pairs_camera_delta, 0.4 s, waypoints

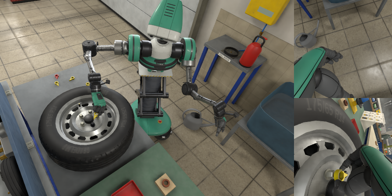R -307 93 1179, -40 81 44, 69 58 -44, 13, tips 15 26 124, 16 62 125, 7 45 62, -10 43 55, -23 42 50. L 490 233 1288, -14 96 23, -60 10 -80, 96, tips 15 12 123, 21 -106 124, 4 -106 125, -13 -107 122, -28 -104 102. Base. Camera 1185, 11 -66 -74

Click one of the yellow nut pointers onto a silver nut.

R: position x=+1 y=+8 z=+7 grip=-13 thumb thumb_x=+2 thumb_y=+19 thumb_z=-5 index index_x=+3 index_y=-19 index_z=-7 middle middle_x=+0 middle_y=+0 middle_z=+0 ring ring_x=+0 ring_y=+0 ring_z=+0 little little_x=+0 little_y=+0 little_z=+1 | L: position x=+0 y=+0 z=+0 | base forward=+0 left=+0 turn_left=+0.0
